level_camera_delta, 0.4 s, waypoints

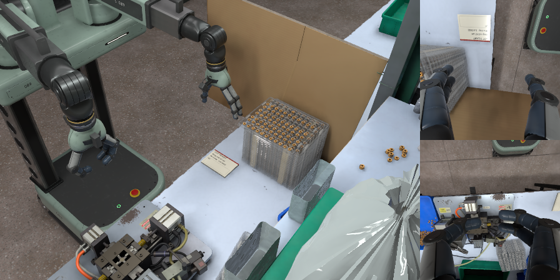R -287 762 670, 0 100 0, 66 0 76, 26, tips 0 -22 129, 12 21 131, -12 21 130. L 28 876 1034, 9 99 -7, -75 11 65, 126, tips 0 73 146, 12 -71 147, -12 -72 147. Camera 1034, -1 71 71, 100 1 0

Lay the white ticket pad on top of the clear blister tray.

R500500500500500500501t500501500i500500500m500500500 L453531412508500509500t500500499i500500500m500500499
